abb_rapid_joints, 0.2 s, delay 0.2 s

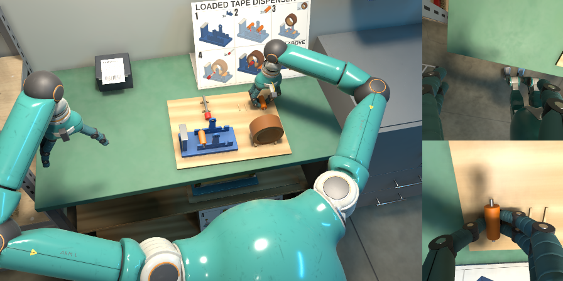R joints 116 80 -77 97 101 -90 -35, 544 -289 32, 0 0 -100, 21 98 0, 16, tips 0 -17 145, 12 17 147, -12 17 146. L joints 162 94 -101 101 120 -109 131, 437 335 228, 0 0 -100, 0 -100 0, 126, tips 0 75 145, 12 -74 147, -12 -74 147. Torso joints 347. Base. Camera -131 238 1038, 49 -24 -84, -38 -92 4
T_ROB_R: MoveAbsJ [115.5,79.9,-76.7,96.6,100.9,-90.4,-34.8], vmax, fine, tool0;
T_ROB_R: g_MoveTo 16.3;
T_ROB_R: Set_thumb [0.0,-16.8,145.0];
T_ROB_R: Set_index [11.5,16.7,146.6];
T_ROB_R: Set_middle [-11.5,16.6,146.5];
T_ROB_L: MoveAbsJ [162.1,94.0,-101.2,100.9,119.6,-109.1,131.1], vmax, fine, tool0;
T_ROB_L: g_MoveTo 126.1;
T_ROB_L: Set_thumb [0.0,75.1,145.4];
T_ROB_L: Set_index [11.5,-74.1,146.5];
T_ROB_L: Set_middle [-11.5,-74.1,146.5];
Set_torso [347.3];
Set_base [0.0,0.0,0.0];

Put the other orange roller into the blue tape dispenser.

T_ROB_R: MoveAbsJ [120.9,80.4,-72.0,93.8,105.4,-97.7,-35.1], vmax, fine, tool0;
T_ROB_R: g_MoveTo 1.7;
T_ROB_R: Set_thumb [0.0,-1.6,138.5];
T_ROB_R: Set_index [11.5,2.7,141.7];
T_ROB_R: Set_middle [-11.5,3.7,141.6];
Set_base [-0.1,0.0,0.0];
